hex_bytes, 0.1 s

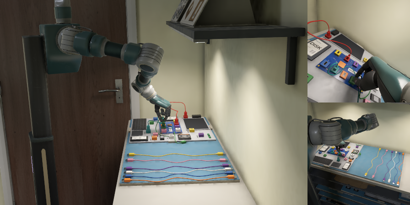R 34 514 1820, 1 100 9, 100 -1 2, 0, tips 15 38 124, 17 54 125, 7 44 67, -10 42 59, -21 41 53. Camera 593, -1 23 97, 100 3 0

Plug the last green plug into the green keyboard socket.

7FB80181F800800800FFF8038157F4800800800800800800800800800800800800
